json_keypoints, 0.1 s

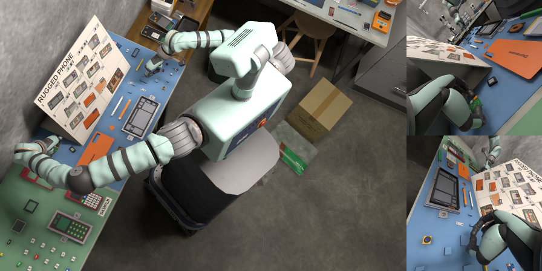R 414 8 862, 0 0 -100, 25 97 0, 0, tips 14 33 88, 17 45 91, 6 38 51. L 392 509 831, -1 0 -100, -40 92 0, 10, tips 15 -23 91, 14 -55 92, 5 -37 57. Base. Camera -190 596 2297, 16 -37 -92, -66 -73 17
{"right": {"points": [413.8, 7.6, 982.2, 411.2, -2.0, 862.2, 416.2, 17.4, 862.2], "thumb": [14.3, 32.7, 88.3], "index": [17.4, 45.3, 90.9], "middle": [5.6, 38.2, 50.9]}, "left": {"points": [392.3, 508.6, 951.1, 385.5, 522.7, 831.2, 397.6, 494.8, 831.1], "thumb": [14.5, -22.6, 90.6], "index": [14.5, -54.8, 91.6], "middle": [5.3, -36.5, 56.5]}, "base": [0.0, 0.0, 0.000]}

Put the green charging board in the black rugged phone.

{"right": {"points": [413.4, 7.6, 982.4, 410.8, -2.2, 862.4, 415.9, 17.5, 862.4], "thumb": [16.3, 43.9, 82.2], "index": [18.9, 35.2, 83.4], "middle": [5.6, 37.1, 55.1]}, "left": {"points": [349.7, 500.7, 959.4, 341.8, 508.4, 839.5, 349.8, 490.1, 839.5], "thumb": [14.4, -26.7, 88.7], "index": [15.0, -50.0, 89.6], "middle": [5.3, -37.0, 54.9]}, "base": [0.1, 0.0, -0.001]}
